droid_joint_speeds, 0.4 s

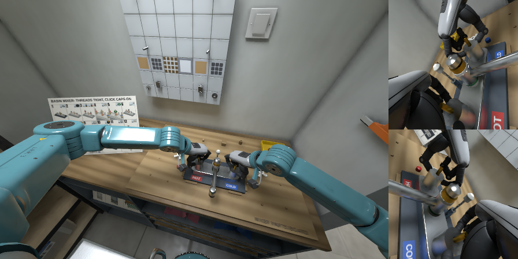R joints 53 35 -64 109 45 -64 20, 470 -73 75, 0 0 -100, 71 71 0, 21, tips 18 22 106, 17 71 108, 6 45 62. L joints 75 41 -91 110 49 -49 35, 470 80 76, 0 -1 -100, -71 70 0, 21, tips 17 -22 107, 17 -71 108, 6 -45 63. Torso joints 315. Base. Camera 146 20 577, 72 18 -67, 24 -97 0

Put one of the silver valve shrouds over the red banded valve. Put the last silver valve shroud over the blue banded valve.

[0.00, 0.00, 0.00, 0.00, 0.00, 0.00, 0.00, 0.74, 0.000, -0.018, 0.003, -0.002, 0.018, 0.003, 0.000, 0.000, 0.000, 0.00, 0.00, 0.00, 0.00, 0.00, 0.00, 0.00, 0.73, 0.000, 0.017, 0.003, -0.002, -0.020, 0.004, 0.000, 0.000, 0.000, 0.000, 0.000, 0.000, 0.000]
